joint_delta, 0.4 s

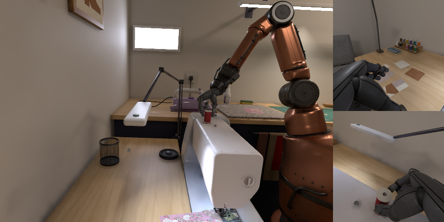R joints 56 -4 6 139 -78 -23 83, 349 -387 1007, 38 41 -83, 74 -67 1, 13, tips 12 22 105, 12 56 105, 5 38 53, -9 36 47. L joints -3 35 5 132 8 -46 29, 516 54 954, 41 -61 -68, -87 -48 -9, 81, tips 13 10 103, 18 -89 104, 3 -89 105, -11 -90 102. Torso joints 98. Camera 972 -2 1171, -70 -68 -22, -70 71 4

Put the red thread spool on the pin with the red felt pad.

R500501500501502501497508t500494500i500506500m500500500r500500501
